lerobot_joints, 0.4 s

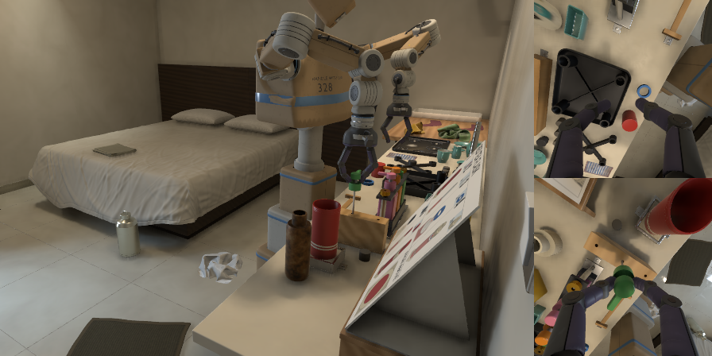R joints 113 40 -124 101 -69 13 -74, 398 -332 205, 0 -1 -100, -74 -67 1, 19, tips 0 -16 145, 0 19 146. L joints 115 19 -118 128 -61 8 -131, 293 170 213, 0 0 -100, -83 -57 0, 35, tips 0 26 146, 0 -26 146. Torso joints 589. Base. Camera 858 -1225 544, -63 70 -33, 74 67 1
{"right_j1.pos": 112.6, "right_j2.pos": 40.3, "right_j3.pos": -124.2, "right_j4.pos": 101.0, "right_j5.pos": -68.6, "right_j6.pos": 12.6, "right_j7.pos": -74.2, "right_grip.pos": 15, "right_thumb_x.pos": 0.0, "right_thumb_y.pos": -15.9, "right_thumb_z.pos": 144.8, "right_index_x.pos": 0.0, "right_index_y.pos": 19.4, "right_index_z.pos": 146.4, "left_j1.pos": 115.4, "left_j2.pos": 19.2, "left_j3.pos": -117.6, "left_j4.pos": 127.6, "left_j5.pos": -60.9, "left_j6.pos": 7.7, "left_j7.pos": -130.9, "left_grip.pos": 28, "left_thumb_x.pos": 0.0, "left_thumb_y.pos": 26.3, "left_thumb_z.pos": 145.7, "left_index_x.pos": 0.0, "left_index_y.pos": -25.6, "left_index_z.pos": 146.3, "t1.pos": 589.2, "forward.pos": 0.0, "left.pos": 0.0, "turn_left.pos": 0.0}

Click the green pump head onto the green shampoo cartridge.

{"right_j1.pos": 129.0, "right_j2.pos": 35.6, "right_j3.pos": -125.2, "right_j4.pos": 101.3, "right_j5.pos": -73.3, "right_j6.pos": 27.6, "right_j7.pos": -87.1, "right_grip.pos": 2, "right_thumb_x.pos": 0.0, "right_thumb_y.pos": 10.7, "right_thumb_z.pos": 130.9, "right_index_x.pos": 0.0, "right_index_y.pos": -24.0, "right_index_z.pos": 118.6, "left_j1.pos": 115.8, "left_j2.pos": 21.4, "left_j3.pos": -118.2, "left_j4.pos": 130.2, "left_j5.pos": -61.2, "left_j6.pos": 7.0, "left_j7.pos": -131.1, "left_grip.pos": 28, "left_thumb_x.pos": 0.0, "left_thumb_y.pos": 26.4, "left_thumb_z.pos": 145.5, "left_index_x.pos": 0.0, "left_index_y.pos": -25.5, "left_index_z.pos": 146.4, "t1.pos": 589.4, "forward.pos": 0.0, "left.pos": 0.1, "turn_left.pos": 0.0}
